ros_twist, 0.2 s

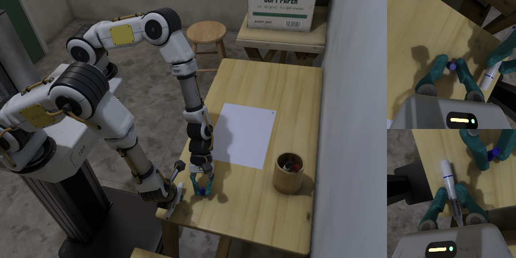R 395 -74 789, 2 46 -89, 100 -2 1, 14. L 469 -30 781, 15 -57 -81, -97 -26 0, 14. Camera 687 -556 1634, -27 65 -71, 95 30 -9

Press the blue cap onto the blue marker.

right_twist: {linear: {x: -0.005, y: 0.044, z: 0.062}, angular: {x: -0.13, y: -0.20, z: 0.42}}
right_gripper: {position: 0.000}
left_twist: {linear: {x: -0.001, y: 0.014, z: 0.075}, angular: {x: 0.00, y: 0.07, z: 0.00}}
left_gripper: {position: 0.000}
